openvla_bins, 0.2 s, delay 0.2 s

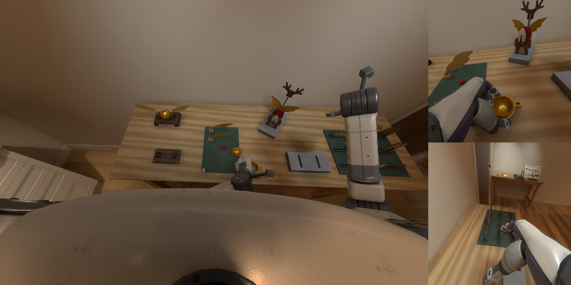R 523 -98 573, 13 0 99, 96 24 -13, 96, tips 15 -12 123, 21 106 124, 4 106 125, -13 107 122, -28 104 102. L 190 121 712, 49 33 81, 18 87 -46, 32, tips 15 -12 125, 15 -75 125, 6 -44 68, -10 -40 60, -21 -40 54. Base. Head 3 62. Camera 718, 0 -47 -88

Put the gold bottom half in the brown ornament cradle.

128 128 128 128 128 128 255 128 128 128 128 128 128 128 128 128 128 128 128 128 128 128 94 119 123 128 128 128 48 128 128 128 128 128 128 128 128 127 128 128 128 128 128 127 128 128 128 128 128
